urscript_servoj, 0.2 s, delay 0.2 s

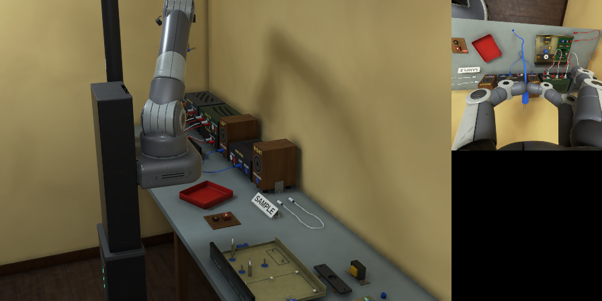R joints -61 36 19 54 -41 99 -48, 278 656 1375, 3 16 -99, -7 99 16, 0, tips 0 -12 158, 30 95 176, 0 8 160, -30 95 176. Torso joints 921. Base. Camera -289 -1683 1860, 29 89 -36, 95 -31 0
servoj([-1.0672, 0.6301, 0.3372, 0.9350, -0.7171, 1.7326, -0.8315])
rq_move(255)
set_thumb([0.000, -0.012, 0.158])
set_index([0.030, 0.095, 0.176])
set_middle([0.000, 0.008, 0.160])
set_ring([-0.030, 0.095, 0.176])
set_torso([0.921])
set_base([0.000, 0.000, 0.0000])

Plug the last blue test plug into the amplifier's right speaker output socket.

servoj([-0.9782, 0.6594, 0.3574, 1.1878, -0.6104, 1.4420, -0.7450])
set_thumb([0.000, -0.005, 0.154])
set_index([0.030, 0.094, 0.176])
set_middle([0.000, -0.003, 0.153])
set_base([0.000, 0.000, 0.0002])
